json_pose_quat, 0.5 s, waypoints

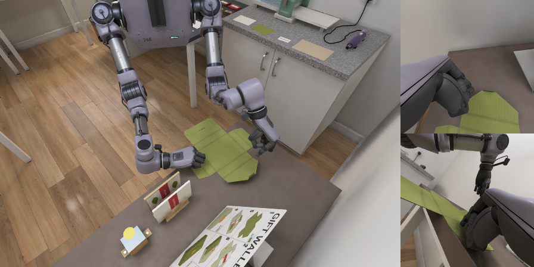R 596 111 11, 0 71 -71, 0 71 71, 0, tips 21 44 81, 20 46 124, 5 43 74, -11 40 66, -27 38 60. L 659 305 113, 23 -28 -93, -52 -85 12, 0, tips 21 -44 80, 20 -46 124, 5 -43 74, -11 -40 66, -27 -38 60. Base. Camera 1060 54 765, -62 7 -78, 13 99 -2
{"right": {"position": [0.596, 0.111, 0.011], "rotation": [0.001, -0.002, 0.923, 0.384], "gripper": 0.000, "thumb": [0.021, 0.044, 0.081], "index": [0.020, 0.046, 0.124], "middle": [0.005, 0.043, 0.074], "ring": [-0.011, 0.040, 0.066], "little": [-0.027, 0.038, 0.060]}, "left": {"position": [0.659, 0.305, 0.113], "rotation": [0.105, 0.949, -0.257, 0.152], "gripper": 0.000, "thumb": [0.021, -0.044, 0.080], "index": [0.020, -0.046, 0.124], "middle": [0.005, -0.043, 0.074], "ring": [-0.011, -0.040, 0.066], "little": [-0.027, -0.038, 0.060]}, "base": [0.000, 0.000, 0.000]}

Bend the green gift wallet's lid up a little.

{"right": {"position": [0.598, 0.123, 0.010], "rotation": [0.074, -0.088, 0.922, 0.370], "index": [0.020, 0.048, 0.124], "ring": [-0.011, 0.040, 0.067]}, "left": {"index": [0.020, -0.047, 0.125]}}
